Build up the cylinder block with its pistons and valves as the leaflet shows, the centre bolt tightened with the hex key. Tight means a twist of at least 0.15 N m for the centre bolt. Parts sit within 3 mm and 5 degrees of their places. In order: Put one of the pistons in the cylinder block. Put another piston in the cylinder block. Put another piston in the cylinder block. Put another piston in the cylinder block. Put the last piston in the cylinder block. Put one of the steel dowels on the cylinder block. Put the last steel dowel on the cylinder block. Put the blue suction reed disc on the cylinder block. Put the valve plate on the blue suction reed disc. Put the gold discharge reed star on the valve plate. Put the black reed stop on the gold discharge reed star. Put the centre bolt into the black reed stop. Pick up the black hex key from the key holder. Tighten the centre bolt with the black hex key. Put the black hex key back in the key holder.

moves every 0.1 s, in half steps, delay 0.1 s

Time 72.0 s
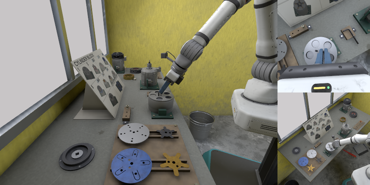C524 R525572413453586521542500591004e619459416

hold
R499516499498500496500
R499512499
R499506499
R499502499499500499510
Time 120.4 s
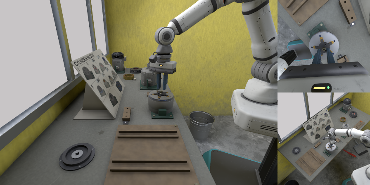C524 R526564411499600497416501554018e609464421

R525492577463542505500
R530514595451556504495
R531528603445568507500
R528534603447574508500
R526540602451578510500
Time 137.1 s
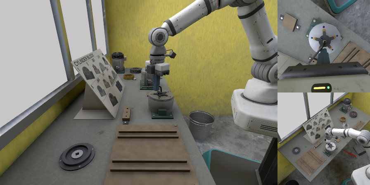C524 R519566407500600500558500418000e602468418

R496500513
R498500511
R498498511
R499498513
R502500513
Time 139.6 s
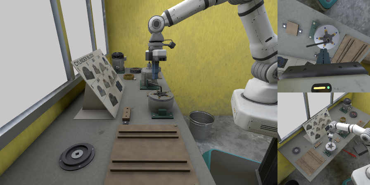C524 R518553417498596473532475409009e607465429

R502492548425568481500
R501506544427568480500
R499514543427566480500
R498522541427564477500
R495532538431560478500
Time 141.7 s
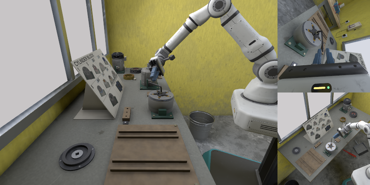C524 R517562432470538412455413478015e597477455

R495508482
hold
R499500499
hold
hold
hold
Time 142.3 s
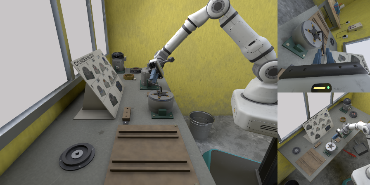C524 R516563429471538412455413478015e596478454

R498504493500500497500
R495508485500500494500
R493510478500500494500
R495508479
R498504487499500499500
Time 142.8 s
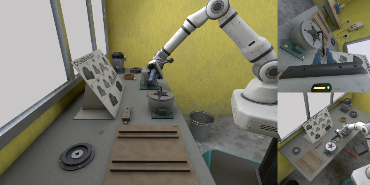C524 R515565426472539412453415478015e595479453

R498502496
hold
hold
R501500499500500500485
hold
hold
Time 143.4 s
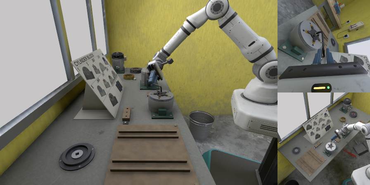C524 R515565425472538412452415478014e594479452

hold
hold
hold
R501498501501502501500
R504494501506506505500
R504492501509508508500
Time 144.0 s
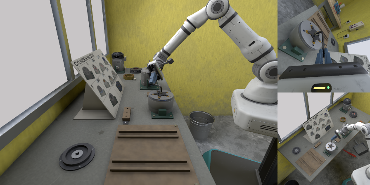C524 R515565425470539413453414478005e595478452

R506492500509508508500
R506494503505508507500
R507496504502512504500
R507498504501514501500
R507498504500514500500
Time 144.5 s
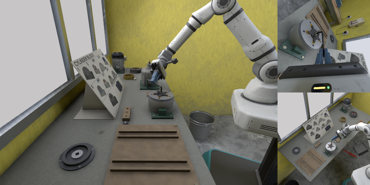C524 R517564425461541418456413478005e600474450

R509498505500516500500
R509498505499516499500
R510498504499516499500
R510500504499514499500
R510500504499514499500
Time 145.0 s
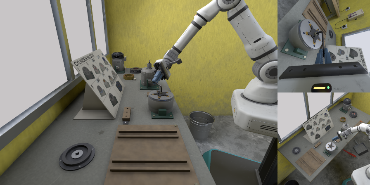C524 R519564427449542425453413484005e605469449

R510498504499514499500
R510498504499516499500
R511498502500516500500
R511500502499514499500
R511500502499514499500
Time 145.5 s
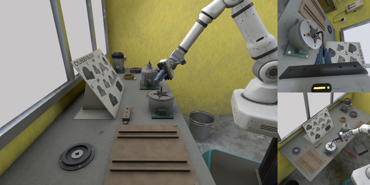C524 R521564427440541432452413490005e609466447

R511500502499514499500
R511500502499516499500
R510500501499512499500
hold
hold
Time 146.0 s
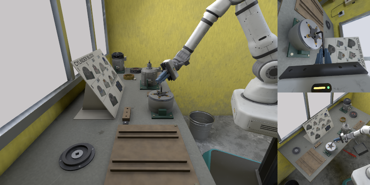C524 R523564428432541439451413496005e612463445

hold
R500500500499494499500
R496500499499490499500
R493498499499486499500
R494498497500486500500
R496498499
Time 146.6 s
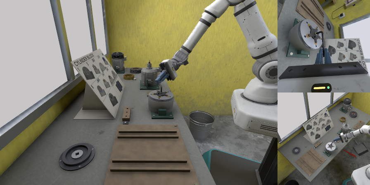C524 R522564427437542434450413493005e610465446

hold
hold
R500488500
R501476501499502499500
R506472514492510488500
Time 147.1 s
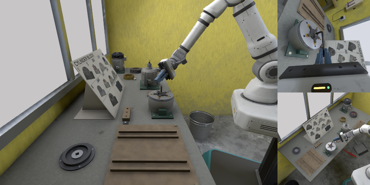C524 R521562427438542433451413492005e610465446

R510478528482522475500
R513498542471538458500
R518518549460548443500
R520532550454556434500
R518538546451558434500
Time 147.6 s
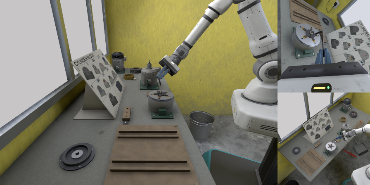C524 R525562438435549442426442534005e617461447

R516538539451560434500
R515538537452562437500
R515540537452564437500
R516542536452566440500
R516546536452568443500
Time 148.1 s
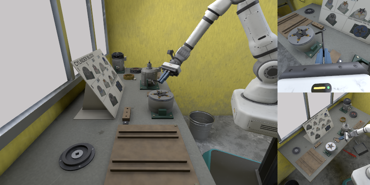C524 R529573447437562453445508583005e616462450

R514548535453570444500
R514554532458566448500
R513556528464556457500
R508550518477534474500
R503538508491514489500
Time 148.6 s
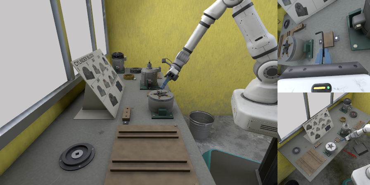C524 R532585454442571461500549587005e612465453

R501522501
R501508499
R500502500500500500500
R500500500
hold
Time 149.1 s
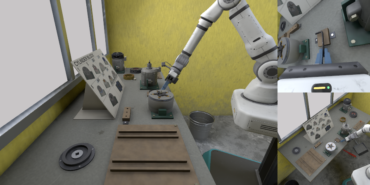C524 R532589455442572461504550587005e609468455

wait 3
R500502500
R500506500499498499500
R500508500
R500508500500498497500
R500508500
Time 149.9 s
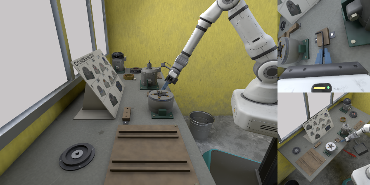C524 R532591455443572460503551586005e608469456

R500506500
R500504500499500499500
hold
hold
R501502501501500499510
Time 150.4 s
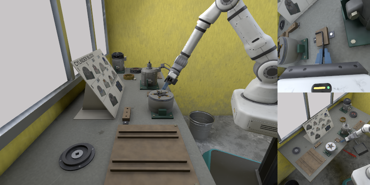C524 R532592455444572459503551586005e607470456

R501502501501500499508
hold
hold
R500502503
R504498504
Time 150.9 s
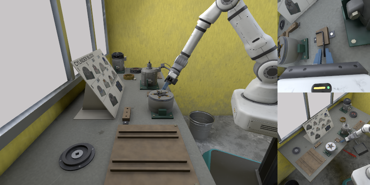C524 R532591455444572459503551586012e608469456

R509492508
R515478511500500500500
R520462510500500500527
R523442507
R521424503
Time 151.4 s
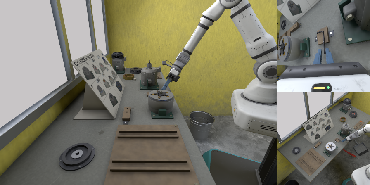C524 R536584457444573460504550586019e614465454

R520414499
R518414495
R514432496
R510452495
R504478498
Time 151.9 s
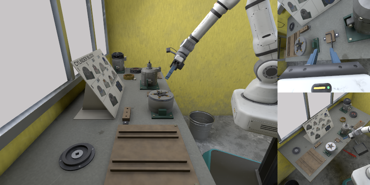C524 R541566456444573460504550586040e628456447

hold
R500500500
hold
hold
hold
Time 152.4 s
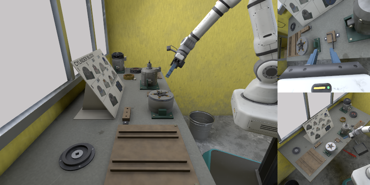C524 R541565456444573460504550586040e629456446

hold
hold
hold
hold
hold
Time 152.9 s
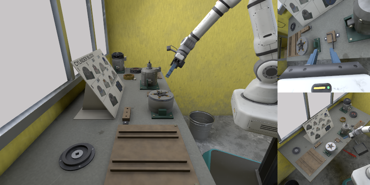C524 R541565456444573460504550586040e629456446

done
